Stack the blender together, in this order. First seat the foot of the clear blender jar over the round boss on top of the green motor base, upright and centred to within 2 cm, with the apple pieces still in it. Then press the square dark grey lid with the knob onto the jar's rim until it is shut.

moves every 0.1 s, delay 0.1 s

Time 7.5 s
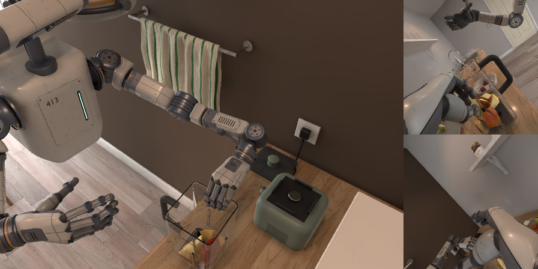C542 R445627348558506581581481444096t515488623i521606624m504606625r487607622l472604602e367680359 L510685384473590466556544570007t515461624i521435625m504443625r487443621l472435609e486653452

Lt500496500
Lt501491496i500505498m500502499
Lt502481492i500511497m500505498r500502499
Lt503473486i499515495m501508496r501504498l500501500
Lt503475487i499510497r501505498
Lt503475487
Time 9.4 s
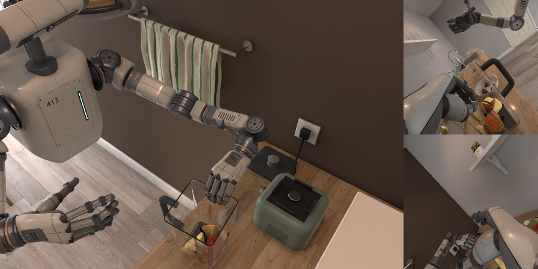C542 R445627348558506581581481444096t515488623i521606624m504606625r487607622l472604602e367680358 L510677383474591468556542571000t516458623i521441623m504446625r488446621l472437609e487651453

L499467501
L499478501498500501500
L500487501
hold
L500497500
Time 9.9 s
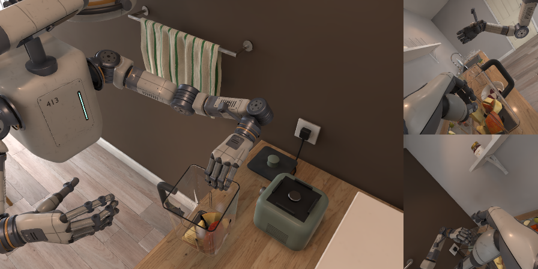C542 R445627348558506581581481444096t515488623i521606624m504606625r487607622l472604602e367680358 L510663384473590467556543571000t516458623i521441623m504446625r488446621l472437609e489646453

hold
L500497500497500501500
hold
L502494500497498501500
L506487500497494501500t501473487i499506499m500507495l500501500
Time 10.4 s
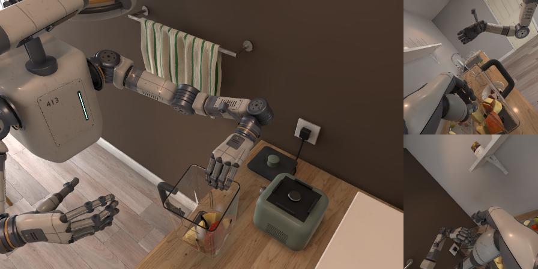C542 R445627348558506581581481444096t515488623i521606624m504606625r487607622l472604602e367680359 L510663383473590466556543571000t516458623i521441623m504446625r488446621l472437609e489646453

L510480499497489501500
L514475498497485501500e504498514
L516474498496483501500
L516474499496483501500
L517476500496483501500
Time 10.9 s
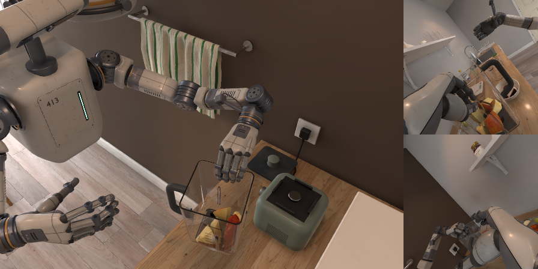C542 R445627348558506581581481444096t515488623i521606624m504606625r487607622l472604602e367680358 L518653382482589458537545581000t516458624i520440624m504446624r488446621l472438609e491645459

L518477502496483501500
L519479503496483501500
L519481505496483500500
L519483506497483500500
L519485508497483500500
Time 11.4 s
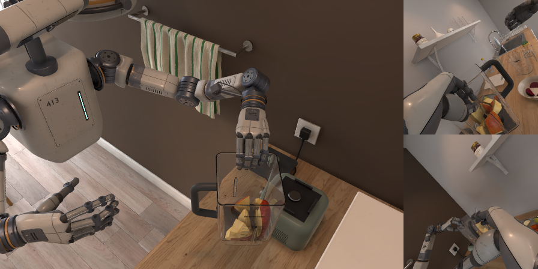C542 R445627348558506581581481444096t515488623i521606624m504606625r487607622l472604602e367680358 L529643383496588452509548587000t516458624i520440624m504446624r488446621l472438609e492645464

L520486510496483500500
L520488511496483499500
L520490513496482499500
L519492514496483499500
L520494516496483499500
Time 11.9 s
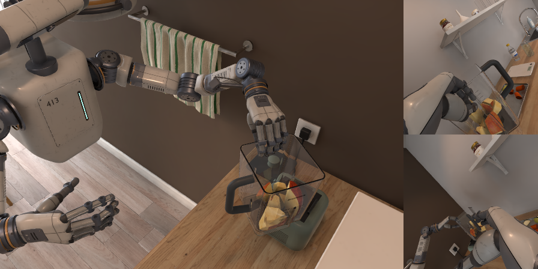C542 R445627348558506581581481444096t515488623i521606624m504606625r487607622l472604602e367680358 L541639388512587452480550584000t516458624i520440624m504446624r488446621l472438609e492645471

L520496518497483499500
L519498520497483499500
L518499521496483499500
L517501522496483499500
L517502522497483498500
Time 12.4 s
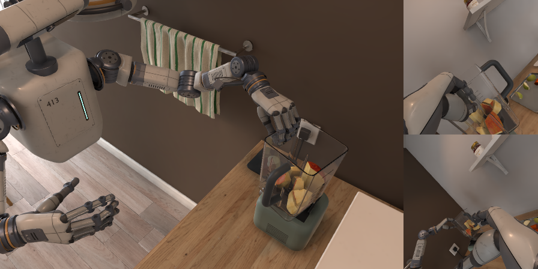C542 R445627348558507581581481444096t515488623i521606624m504606625r487607622l472604602e367680358 L552639399527586456454551572001t516459624i520440624m504446624r488446621l472438609e491648479

L514504519497486498500
L509508513497491498500
L504507506498495498500
L501502502
hold
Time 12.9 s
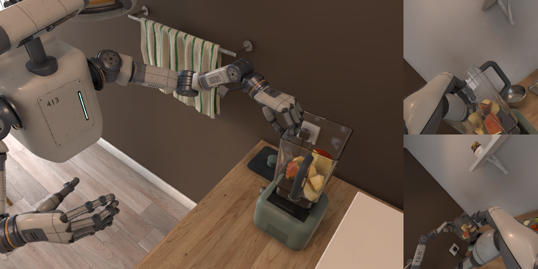C542 R445627348558507581581481444096t515488623i521606624m504606625r487607622l472604602e367680358 L558644406535585461441552562001t515459624i520440624m504446624r488447620l472438609e489651483

hold
L499496501499500497500
L499496501499500496500
hold
hold
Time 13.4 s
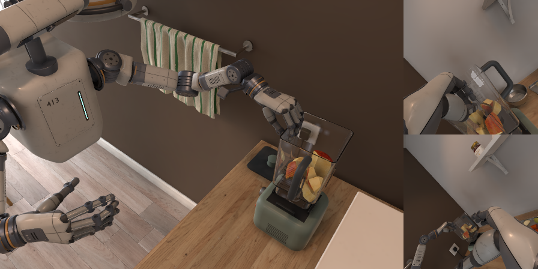C542 R445627348558507581581481444096t515488623i521606624m504606625r487607622l472604602e367680358 L558644406536585461442553562001t515459624i520440624m504446624r488447621l472438609e489651483

hold
hold
hold
L499495501498500497500
hold
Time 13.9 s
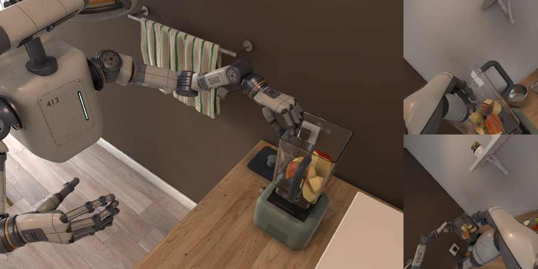C542 R445627348558507581581481444096t515488623i521606624m504606625r487607622l472604602e367680358 L558644406536585461442553562001t515459624i520440624m504446624r488447621l472438609e489651483

hold
hold
L498498500499501498500
L497500500499502498500
L497502500
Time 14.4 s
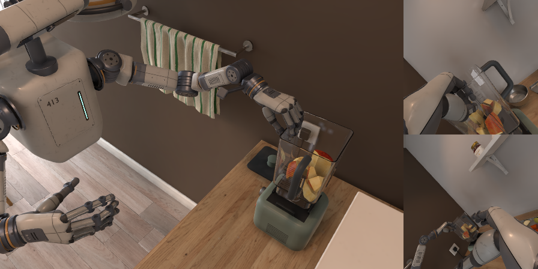C542 R445627348558507581581481444096t515488623i521606624m504606625r487607622l472604602e367680358 L558644406536585461443553563001t515459624i520440624m504446624r488447621l472438609e489651483

L498502500498502498500
L498501500498502498500
L497501500
L497499500499501498500
hold
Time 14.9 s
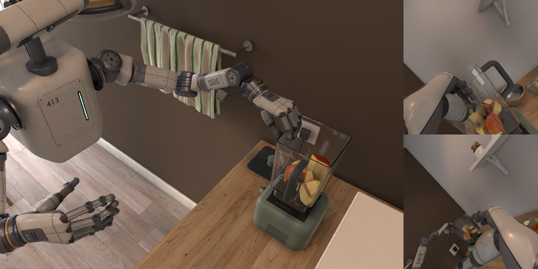C542 R445627348558507581581481444096t515488623i521606624m504606625r487607622l472604602e367680358 L557647406535585460445553564001t515459624i520440624m504446624r488447621l472438609e489652484

Lt501473487i501506499l500501500
hold
hold
L500498499498499498500
L500501498498498498500
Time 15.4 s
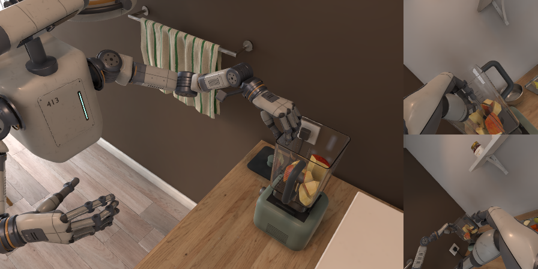C542 R445627348558507581581481444096t515488623i521606624m504606625r487607622l472604602e367680358 L557647406535585460445553565001t515459624i522439624m504446624r488446621l472439609e489652484

L499504499
L499505500
L499504501
L499502501
L499499500
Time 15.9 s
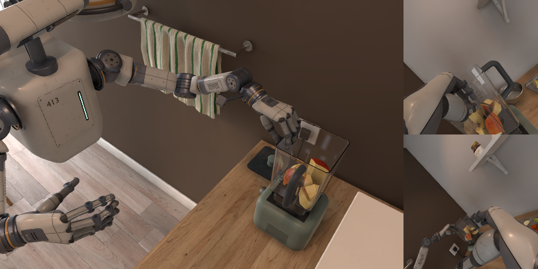C542 R445627348558507581581481444096t515488623i521606624m504606625r487607622l472604602e367680358 L557651405535585460444553564001t515459624i522439624m504446624r488446621l472439609e488654484

L499499500
hold
hold
L500501499500500500500t500479491i500505499m501505498r500502499l501501500
L500500499t500493497i500502499m500502499r500501500l500501500
Lt500501500i500499500m500499500r500499500l500499500
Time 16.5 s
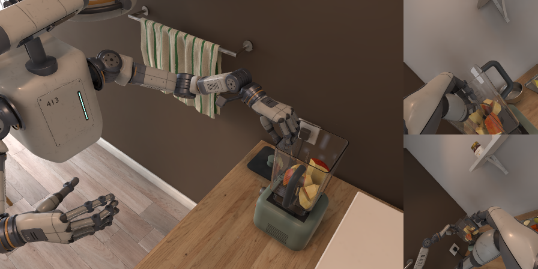C542 R445627348558507581581481444096t515488623i521606624m504606625r487607622l472604602e367680358 L557651405535585461443552564001t515459624i522439625m504446624r488446621l473439609e488654484

Lt500503500i500496500m500497500r500497500l499496500
Lt500504500i500494501m500495500r500494500l500494500
Lt500519500i500483501m500482501r500482501l500485500
Lt500533499i500473501m500477501r500476501l498476501
Lt500537500i500465500m500466501r500470501l497471496
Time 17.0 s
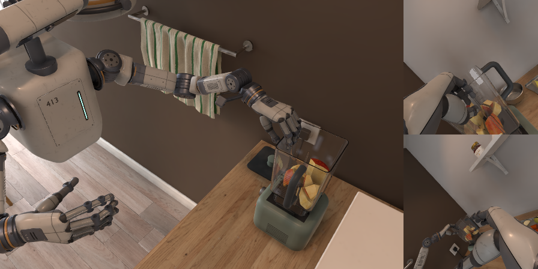C542 R445627348558506581581481444096t515488623i521606624m504606625r487607622l472604602e367680359 L557651405536584460444553563029t515474625i522426626m504433625r488433622l472427610e488654484

Lt500532498i499474498m500471501r500466500l500479494
Lm500476499l502486493
Lr500486499
hold
Ll499495497
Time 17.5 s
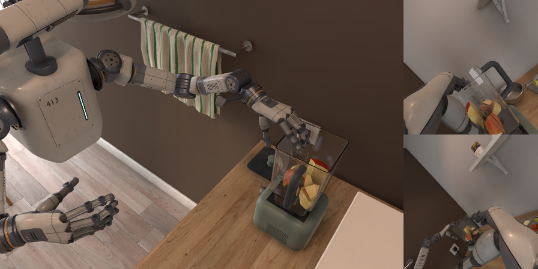C542 R445627348558506581581481444096t515488623i521606624m504606625r487607622l472604602e367680359 L557651405536585460444553563096t515512623i521399626m504395625r488393622l473400604e488654484

hold
Ll499496498
hold
hold
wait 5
L500497500
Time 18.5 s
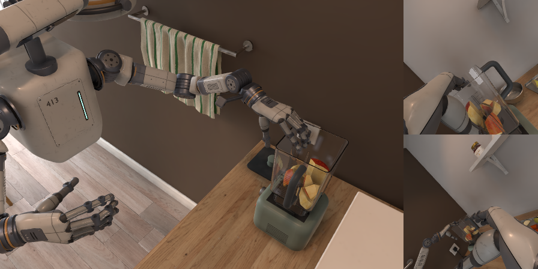C542 R445627348558506581581481444096t515488623i521606624m504606625r487607622l472604602e367680358 L557651405536585460444553563096t515512623i521399626m504394625r488393622l472395602e488654484

L498488502
L496477505
L493466508
L490464512499499500500
L489477519496493501500
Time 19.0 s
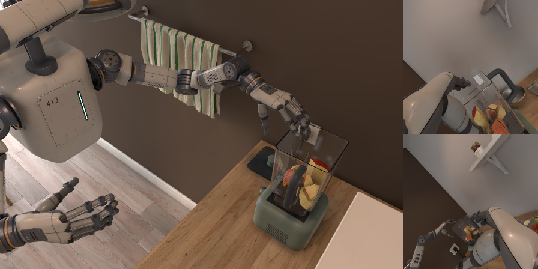C542 R445627348558506581581481444096t515488623i521606624m504606625r487607622l472604602e367680358 L555640408536585460444553563096t515512623i521399626m504394625r488393622l472395602e489650485

L490494523494487501500
L491506524492485502500
L493511523492485502500e486510526
L493513522492484502500e486509523
L493512522491484502500e485512518
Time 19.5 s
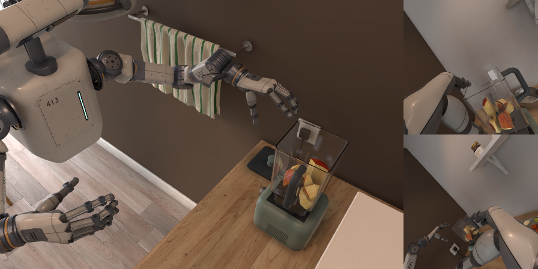C542 R445627348558506581581481444096t515488623i521606624m504606625r487607622l472604602e367680358 L550640421545580460428559537096t515512623i521399626m504394625r488393622l472395602e483654499

L493512522491484502500
L494513522491484503500
L494514521491484503500
L495515521492484502500
L496516520492484502500
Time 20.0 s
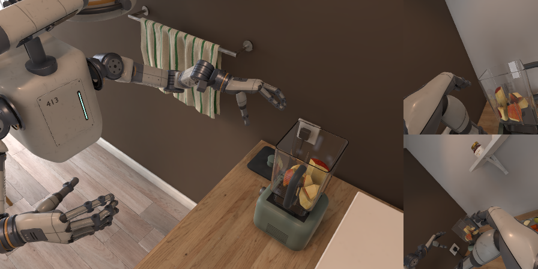C542 R445627348558506581581481444096t515488623i521606624m504606625r487607622l472604602e367680359 L547646433554575461420560503096t515512623i521399626m504394625r488393622l472395602e474664503

L497517518492484503500
L498518516492484503500
L499518515492484502500
L501519513491484502500e489517490
L502521511491484502500
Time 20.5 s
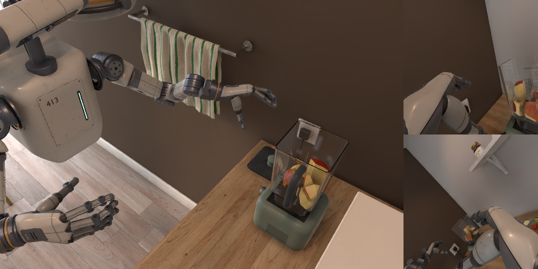C542 R445627348558506581581481444096t515488623i521606624m504606625r487607622l472604602e367680359 L546656442562571467422554469096t515512623i521399626m504394625r488393622l472395602e467674499

L503522510492484503500
L504524509492484503500
L505524508492485502500
L506524506492485502500
L506524505492484502500
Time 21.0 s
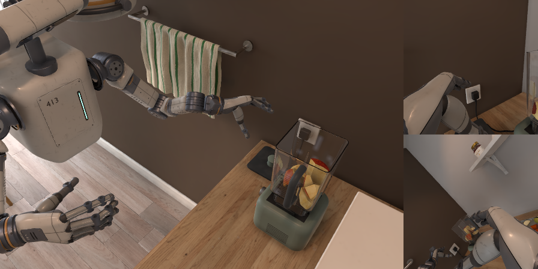C542 R445627348558507581581481444096t515488623i521606624m504606625r487607622l472604602e367680358 L549669447568569476434544439096t515512623i521399626m504394625r488393622l472395602e462683489

L506525505492484502500
L506526506491484502500e497506481
L507525506491484502500
L507525506491484502500
L506525505492484502500
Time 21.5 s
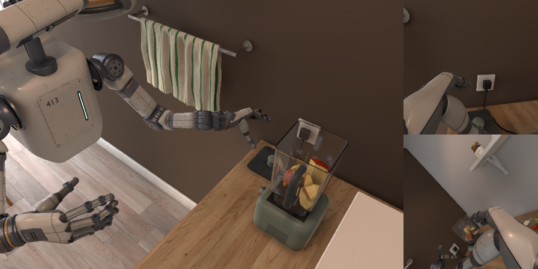C542 R445627348558506581581481444096t515488623i521606624m504606625r487607622l472604602e367680358 L552682451572568486455530416096t515512623i521398626m504394625r488393622l472395602e460686477

L506525505492484502500
L506525506491484502500
L507524506491484502500
L507525505492484502500
L506524505492485502500
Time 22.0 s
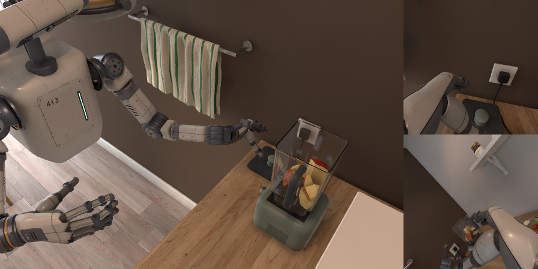C542 R445627348558507581581481444096t515488623i521606624m504606625r487607622l472604602e367680358 L556696454572570497483514403096t515512623i521398625m504394625r488393622l472395602e461685465

L505522505492486502500
L504517503494489502500
L503512502496493501500
L502506501498496501500
hold
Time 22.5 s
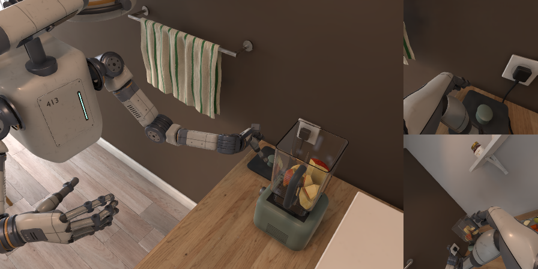C542 R445627348558506581581481444096t515488623i521606624m504606625r487607622l472604602e367680358 L558704456570571503500504400096t515512623i521398625m504394625r488393622l472395602e465682459

L500500500500500500500
hold
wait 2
Li501496499m501499500r500506501l500501501
Li502496499r500531498l502518507
Li503497499m502500500r501561475l505549500
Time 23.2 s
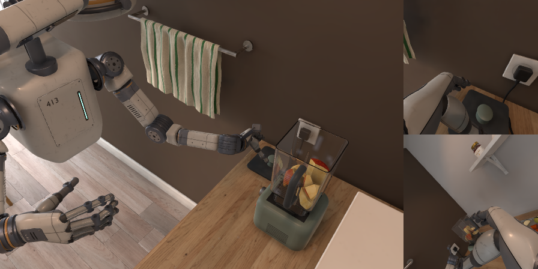C542 R445627348558506581581481444096t515488623i521606624m504606625r487607622l472604602e367680358 L558704456570571503500504400096t515512623i522396625m504394625r488405623l472401605e465682459

Lm502500500r502556449l507562474
Lr500530453l504541454
Lr501506474l501514463
Lr501500494l500500482
Lr501500498l501500496
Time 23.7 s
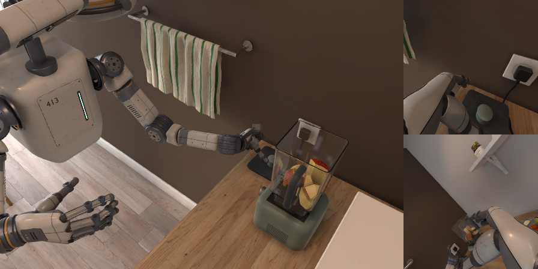C542 R445627348558506581581481444096t515488623i521606624m504606625r487607622l472604602e367680358 L558704456570571503500504400096t515512623i524395624m506394625r490461570l478462563e465682459

Lr500500498l501500498
Lr500499496l500499497
hold
Lr500499499
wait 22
L505507498t500492501i500506501m500505500
L511515495t500483501i500515501m500513500
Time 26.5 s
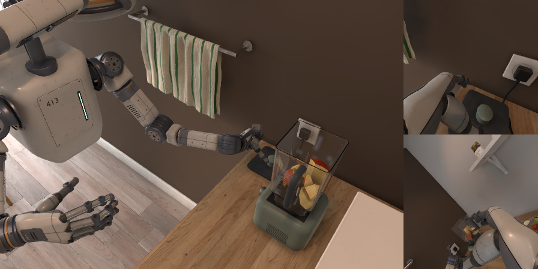C542 R445627348558506581581481444096t515488623i521606624m504606625r487607622l472604602e367680358 L558705456570571503500504400096t515512623i524395624m506394625r490460567l478461559e465681459

L514519494t500484501i500514500m500513500
L514520494t499486500i500511500m500512500
L512517496t499486500i500512500m500512500
L509514498t500486500i500513500m500512500
L508513500t500488500i500512500m500512500
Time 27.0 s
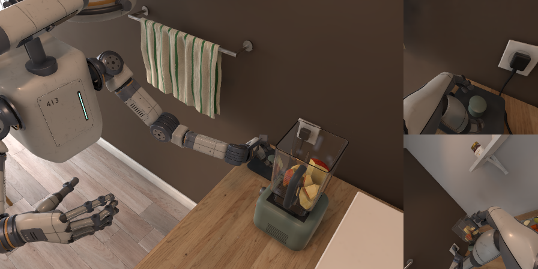C542 R445627348558506581581481444096t515488623i521606624m504606625r487607622l472604602e367680358 L565714454570571503500504400056t515487624i524417625m506414625r490460567l478461559e471675455

L507512500t500492500m500512500
L505506500t500499500i500499500m500506500
L502505499t500498500i500499500m500505500
Lt500499500i499503500m500501500r500500499
Lt501495499i499506499m500502499r500500497l501500499
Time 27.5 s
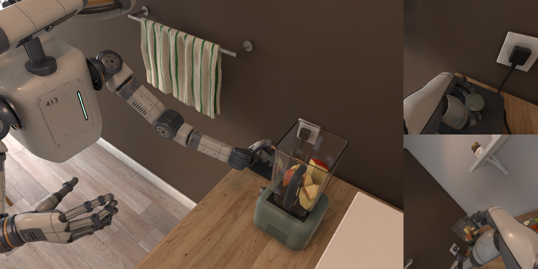C542 R445627348558507581581481444096t515488623i521606624m504606625r487607622l472604602e367680358 L568719454570571503500504400038t515478624i524423625m506427625r490460567l478461559e474672454

Lt501493498i499506499m500503498l501500497
Lt500496499i500503499m500501499r500500497
L500499500t500495499i500503500r500500497l500500497
Lr500500497
Lt501494499i500505500m500502500r500500497l500499498
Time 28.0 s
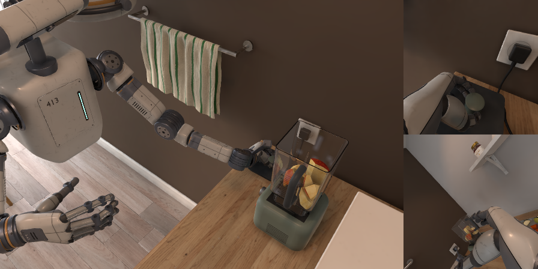C542 R445627348558506581581481444096t515488623i521606624m504606625r487607622l472604602e367680358 L568718454570571503500504400036t515477624i524425625m506428624r490460562l479461556e474672454

Lr500500497l501499498
Lt501494499l501499498
Lt501493499m500502500r500499498l500499498
hold
Li499505499l500499499
Lr499499499
hold
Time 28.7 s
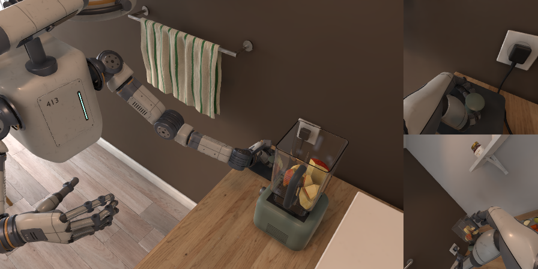C542 R445627348558506581581481444096t515488623i521606624m504606625r487607622l472604602e367680358 L568718454570571503500504400035t515477624i524426625m506428625r490459558l479458552e474672454

hold
Lm500502500r500499499
L500501500
L501501500
hold
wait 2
